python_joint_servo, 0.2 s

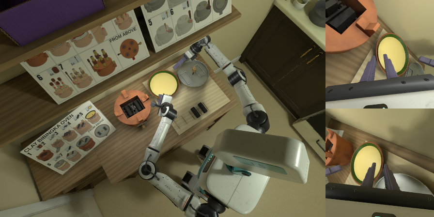R joints 54 48 -23 53 -94 87 -7, 612 -410 103, 37 55 -75, 5 -82 -57, 26. L joints 76 3 -85 82 -134 62 109, 568 -156 101, 53 -40 -75, 22 -78 58, 26. Torso joints 384. Base. Camera 293 207 1229, 18 -26 -95, -82 -57 0
right.servo_j([0.934, 0.832, -0.398, 0.923, -1.644, 1.510, -0.122])
right.gripper.move(0.026)
left.servo_j([1.333, 0.051, -1.484, 1.439, -2.343, 1.090, 1.907])
left.gripper.move(0.026)
torso.move(0.384)
base.move(0.000, 0.000, 0.000)

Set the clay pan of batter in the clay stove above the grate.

right.servo_j([0.917, 0.785, -0.418, 0.869, -1.655, 1.455, -0.173])
left.servo_j([1.284, 0.012, -1.508, 1.343, -2.382, 1.024, 1.891])
